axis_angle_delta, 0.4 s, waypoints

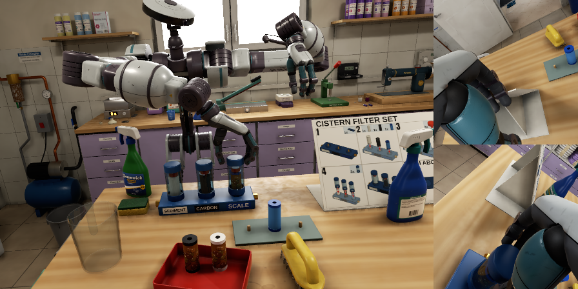R 664 217 164, 0 -2 -100, -1 100 -2, 63, tips 21 16 153, 30 99 154, 6 99 154. L 506 474 352, 1 0 -100, -96 -26 0, 46, tips 21 -25 153, 30 -91 155, 5 -92 154. Base. Camera 1613 166 522, -95 0 -31, 2 100 -7

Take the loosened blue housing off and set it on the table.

right position: -0.1 0.1 0.0; rotation: 0.03 0.00 -1.00 29.2; thumb: 0.1 0.0 0.0; index: 0.0 0.0 0.0; middle: 0.0 0.0 0.0
left position: 0.0 0.1 0.0; gripper: 4.6; thumb: 0.0 0.0 0.0
base: 0.0 0.0 0.0
